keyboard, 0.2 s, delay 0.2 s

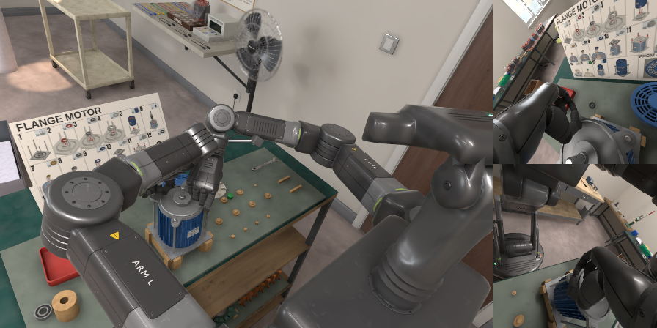R 6 619 581, -1 100 -2, -14 -2 -99, 0, tips 20 36 106, 19 56 108, 6 45 63, -10 43 56, -22 42 51. L -133 621 597, 2 100 0, 100 -2 -6, 0, tips 19 -41 104, 19 -52 107, 7 -45 63, -10 -43 56, -22 -42 51. Base. Camera 1664, 11 62 77, 99 -17 0

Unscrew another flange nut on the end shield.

-
